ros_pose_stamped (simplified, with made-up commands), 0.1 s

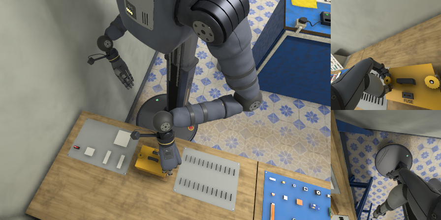R 175 -113 71, 9 92 -37, -8 -36 -93, 96, tips 15 -12 123, 21 106 124, 4 106 125, -13 107 122, -28 104 102. L 342 309 104, 0 0 -100, -58 -81 0, 16, tips 16 -29 124, 24 -60 125, 6 -60 125, -10 -40 61, -21 -40 56. Base. Camera 424 392 847, -31 -30 -90, -68 73 -1
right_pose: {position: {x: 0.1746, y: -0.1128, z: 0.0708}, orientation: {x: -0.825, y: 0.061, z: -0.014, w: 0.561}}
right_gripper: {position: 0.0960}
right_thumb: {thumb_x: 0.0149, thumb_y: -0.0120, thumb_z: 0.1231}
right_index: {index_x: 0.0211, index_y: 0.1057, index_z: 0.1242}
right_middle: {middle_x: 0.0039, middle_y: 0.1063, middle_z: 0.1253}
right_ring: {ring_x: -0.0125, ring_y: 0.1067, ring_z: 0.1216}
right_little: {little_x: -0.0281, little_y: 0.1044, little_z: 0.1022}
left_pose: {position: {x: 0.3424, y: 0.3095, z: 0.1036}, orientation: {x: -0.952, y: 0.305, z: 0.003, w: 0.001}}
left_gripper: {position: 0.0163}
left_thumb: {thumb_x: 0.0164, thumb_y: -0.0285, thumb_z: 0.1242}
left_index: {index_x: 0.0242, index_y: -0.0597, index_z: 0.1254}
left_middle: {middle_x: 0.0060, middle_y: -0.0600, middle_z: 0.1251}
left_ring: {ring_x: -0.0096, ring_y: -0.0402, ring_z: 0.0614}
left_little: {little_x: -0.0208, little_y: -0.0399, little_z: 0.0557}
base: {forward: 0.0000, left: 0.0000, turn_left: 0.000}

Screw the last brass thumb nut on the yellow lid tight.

right_pose: {position: {x: 0.1745, y: -0.1124, z: 0.0708}, orientation: {x: -0.825, y: 0.061, z: -0.014, w: 0.561}}
left_pose: {position: {x: 0.3429, y: 0.3096, z: 0.1034}, orientation: {x: -0.845, y: 0.535, z: -0.001, w: -0.001}}
left_gripper: {position: 0.0011}
left_thumb: {thumb_x: 0.0159, thumb_y: -0.0415, thumb_z: 0.1207}
left_index: {index_x: 0.0231, index_y: -0.0546, index_z: 0.1237}
left_middle: {middle_x: 0.0056, middle_y: -0.0544, middle_z: 0.1228}
left_ring: {ring_x: -0.0096, ring_y: -0.0402, ring_z: 0.0584}
left_little: {little_x: -0.0208, little_y: -0.0398, little_z: 0.0537}
